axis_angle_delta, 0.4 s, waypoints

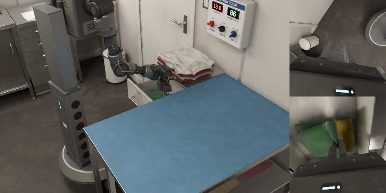R 405 -376 725, 1 6 -100, -20 -98 -6, 9. L 454 341 980, 26 0 -97, -91 -34 -24, 38. Base. Camera -814 -1602 1959, 53 62 -58, 74 -67 -4

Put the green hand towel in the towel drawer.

right position: -0.1 -1.0 -0.2; rotation: -0.70 0.24 0.68 0.2; gripper: 3.1
left position: 0.0 0.1 0.0; rotation: 0.42 -0.29 -0.86 0.4
base: 0.0 0.0 0.0
